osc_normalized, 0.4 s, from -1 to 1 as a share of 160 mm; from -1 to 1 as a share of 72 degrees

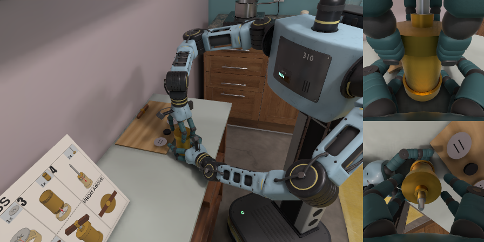R 440 -179 97, -1 0 -100, 16 -99 0, 67, tips 19 -41 130, 19 42 131, -19 41 131, -19 -41 131. L 439 -183 31, 17 -97 -17, -99 -17 0, 95, tips 19 55 131, 19 -56 131, -19 -39 134, -19 36 133. Base. Camera 671 512 694, -26 -76 -60, -93 36 -6

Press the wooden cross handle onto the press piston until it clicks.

[0.002, -0.005, 0.061, 0.000, 0.000, 0.000, -0.54, -0.001, -0.058, 0.007, 0.000, 0.045, 0.000, 0.000, 0.054, 0.000, 0.000, -0.044, 0.003, 0.000, 0.000, 0.000, 0.000, 0.000, 0.000, -0.71, 0.000, 0.000, 0.000, 0.000, 0.000, 0.000, 0.000, 0.000, 0.000, 0.000, 0.000, 0.000, 0.000, 0.000, 0.000]
